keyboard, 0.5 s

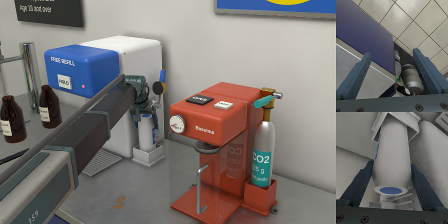R -98 557 1270, 10 86 50, -98 0 20, 67. L -706 590 1055, 0 100 0, -99 0 -11, 80. Camera 712, -1 37 93, 100 3 0

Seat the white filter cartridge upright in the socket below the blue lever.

R> f1 z13
